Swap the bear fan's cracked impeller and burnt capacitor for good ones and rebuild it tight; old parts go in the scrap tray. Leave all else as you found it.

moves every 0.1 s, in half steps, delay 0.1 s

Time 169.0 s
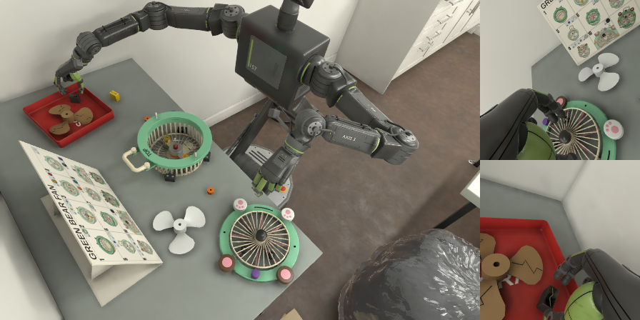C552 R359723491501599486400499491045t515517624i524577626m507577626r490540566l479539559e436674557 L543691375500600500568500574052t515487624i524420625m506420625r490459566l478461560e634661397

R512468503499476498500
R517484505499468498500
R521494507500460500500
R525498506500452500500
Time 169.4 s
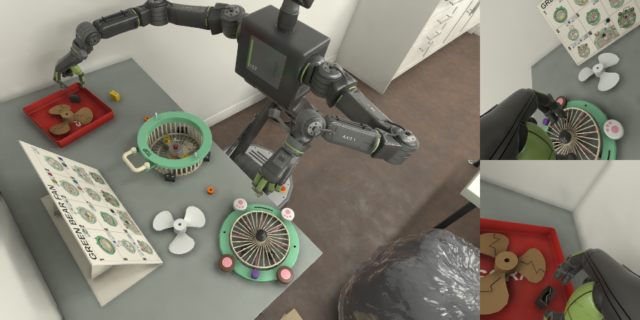C552 R362718492504599487404500472045t515517624i524577626m507577626r490540566l479539559e437672560 L543691375500600500568500574052t515487624i524420625m506420625r490459566l478461560e634661397

R529498508499444498500e505492522
R532498508499438498500
R532498508499434498500
R533500507499434498500
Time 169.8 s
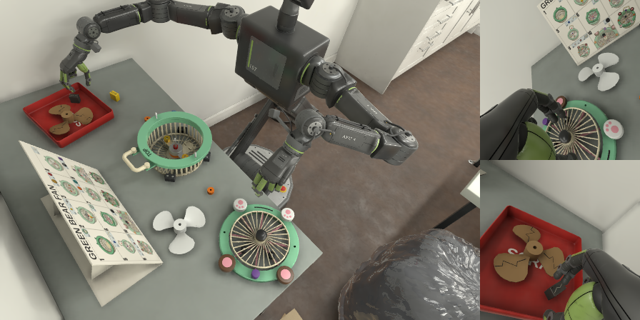C552 R368718494509599490425500434045t515517624i524577626m507577626r490540566l479539559e438671565 L543692375500600500568500574052t515487624i524420625m506420625r490459566l478461560e634662397

R533498507499434498500
R535498508500432500500
R535498508500432500500
R535498508499434498500
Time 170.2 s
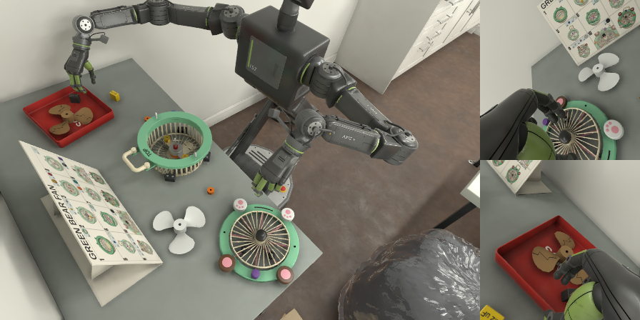C552 R375719495513599495465500406045t515517624i524577626m507577626r490540566l479539559e438673563 L543691375500600500568500574052t515487624i524420625m506420625r490459566l478461560e634662397

R533498507499434498500
R533498507500434500500
R536498507500434500500
R535498508500432500500
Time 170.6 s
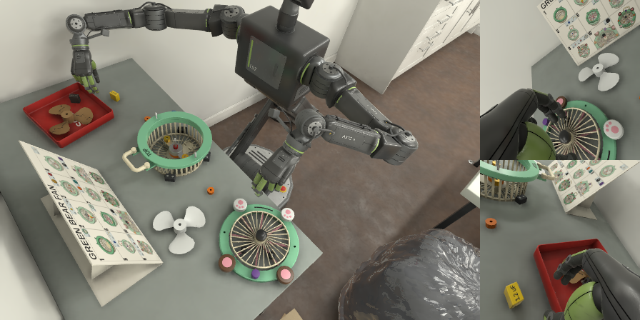C552 R382719497514599502514500401045t515517624i524577626m507577626r490540566l479539559e436674554 L543691375500600500568500574052t515487624i524420625m506420625r490459566l478461560e634662397

R535500508500434500500
R535500508500436500500
R535502508502438499500
R531502506502444499500
